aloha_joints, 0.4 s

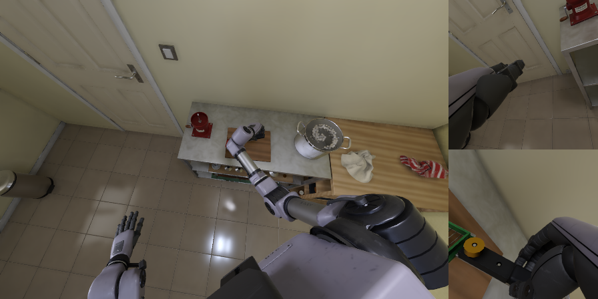R joints 7 -1 79 -46 -79 39, 438 -393 219, -36 -36 -86, 73 -69 -2, 19, tips 15 29 124, 22 63 125, 5 63 125, -12 62 122, -31 62 109. L joints -38 32 130 16 -51 14, 301 340 264, 0 0 -100, -99 15 0, 28, tips 55 -104 74, 30 -143 97, 5 -150 106, -20 -144 97, -44 -120 89. Torso joints 778. Base. Head -32 69. Camera 207 -30 1005, 31 -19 -93, -53 -85 0
[-0.659, 0.555, 2.262, 0.284, -0.895, 0.248, 0.29, 0.055, -0.104, 0.074, 0.030, -0.143, 0.097, 0.005, -0.150, 0.106, -0.020, -0.144, 0.097, -0.044, -0.120, 0.089, 0.130, -0.014, 1.373, -0.805, -1.373, 0.685, 0.20, 0.015, 0.029, 0.124, 0.022, 0.063, 0.125, 0.005, 0.063, 0.125, -0.012, 0.062, 0.122, -0.031, 0.062, 0.109, 0.778, 0.000, 0.000, 0.000, -0.557, 1.201]

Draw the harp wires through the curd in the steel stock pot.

[-0.658, 0.552, 2.262, 0.281, -0.896, 0.246, 0.29, 0.055, -0.104, 0.074, 0.030, -0.144, 0.096, 0.005, -0.153, 0.102, -0.021, -0.144, 0.097, -0.045, -0.122, 0.085, -0.114, 0.190, 1.466, -0.431, -1.036, 0.910, 0.05, 0.022, 0.078, 0.096, 0.019, 0.033, 0.111, 0.005, 0.047, 0.118, -0.012, 0.056, 0.119, -0.034, 0.060, 0.109, 0.778, 0.000, 0.000, 0.000, -0.556, 1.201]
